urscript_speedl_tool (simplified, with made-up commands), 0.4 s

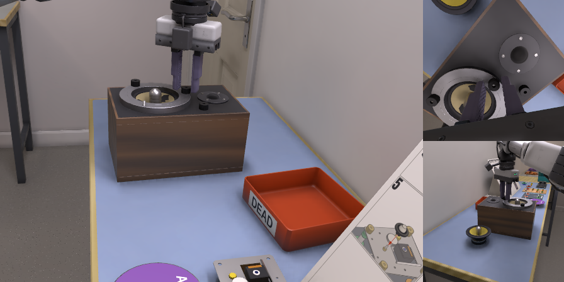R -26 276 797, 1 100 0, 96 -1 -28, 26. Base. Camera 433, 4 44 90, 100 -8 0

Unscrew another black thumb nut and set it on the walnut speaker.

speedl(in_tool([0.000, 0.000, 0.000, 0.00, 0.00, 0.00]), a=5)
rq_move(233)
set_base([0.000, 0.000, 0.000])
